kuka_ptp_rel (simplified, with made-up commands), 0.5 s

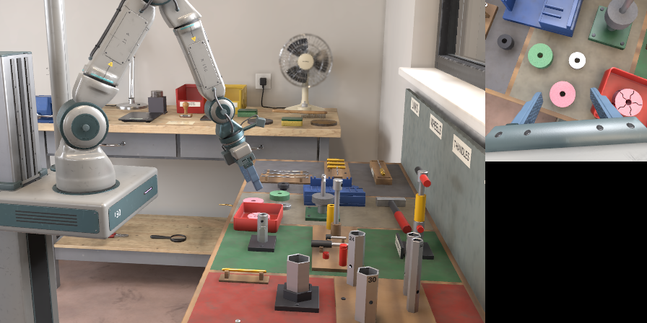R joints -34 25 -4 135 3 -4 0, 443 225 76, 37 19 -91, 48 -88 1, 81. Torso joints 563. Base. Camera 755 -1314 522, -21 95 -24, 98 22 0

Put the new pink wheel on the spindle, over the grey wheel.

PTP_REL {A1 0.98, A2 1.94, A3 1.78, A4 -0.34, A5 -1.13, A6 -1.58, A7 -0.63}
GRIP(84.0)
